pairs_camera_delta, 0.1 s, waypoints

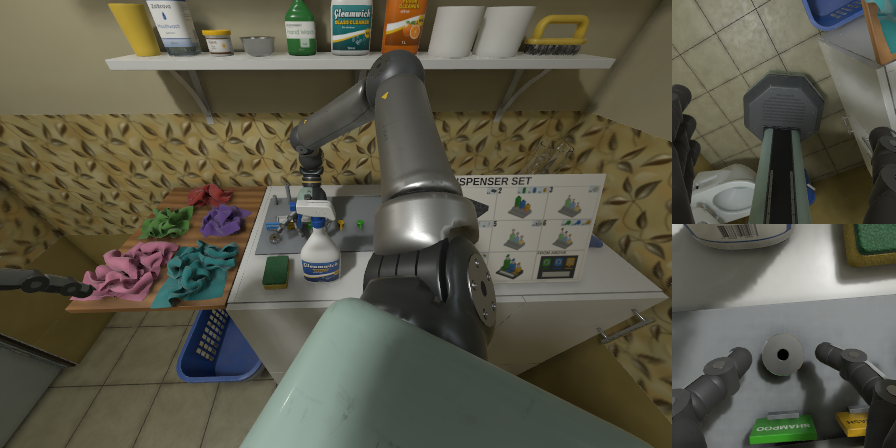R -76 26 726, -1 97 22, -100 0 -4, 47, tips 0 -34 144, 23 103 129, 0 31 146, -23 102 129. L -390 134 260, 0 74 68, 49 -59 64, 126, tips 0 76 145, 23 -74 147, 0 -74 147, -23 -74 147. Base. Head -61 42. Camera 1407, 0 -74 -68

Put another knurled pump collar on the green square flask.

R: position x=+0 y=+12 z=+11 rotation rx=+0.6 ry=+0.2 rz=+0.0 grip=+1 thumb thumb_x=+0 thumb_y=+0 thumb_z=+0 index index_x=+0 index_y=+1 index_z=+0 middle middle_x=+0 middle_y=+1 middle_z=+0 ring ring_x=+0 ring_y=-1 ring_z=+1 | L: position x=+0 y=+0 z=+0 rotation rx=+0.1 ry=+0.0 rz=+0.0 | base forward=+0 left=+0 turn_left=+0.0 | head pan=+0.5 tilt=-0.2
